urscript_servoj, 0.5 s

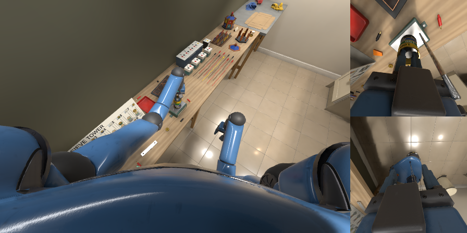R joints 14 -5 118 0 -113 11, 381 -292 98, 0 0 -100, -43 -90 0, 69. L joints -20 41 61 0 -102 24, 629 12 153, 0 0 -100, 6 -100 0, 18. Torso joints 771. Base. Camera 96 3 839, 48 2 -87, 5 -100 0
servoj([0.2475, -0.0921, 2.0656, -0.0025, -1.9735, 0.1940]) # right
rq_move(69) # right
servoj([-0.3539, 0.7184, 1.0625, 0.0028, -1.7783, 0.4117]) # left
rq_move(206) # left
set_torso([0.771])
set_base([0.000, 0.000, 0.0000])

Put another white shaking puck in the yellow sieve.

servoj([-0.3543, 0.7133, 1.0458, 0.0028, -1.7565, 0.4121]) # left
rq_move(255) # left
set_base([0.000, 0.000, 0.0001])
